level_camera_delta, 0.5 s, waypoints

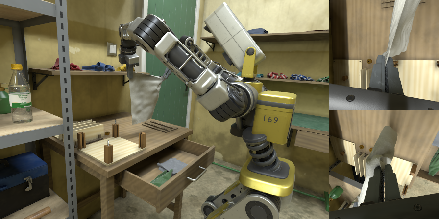R 9 43 1033, -47 88 -3, 85 45 -26, 4. L -166 46 921, -2 87 49, 57 42 -71, 2. Base. Camera 1182, 1 22 98, 100 -6 0

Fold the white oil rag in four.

R490499516498509498502 L509499484496483487498 B500500500
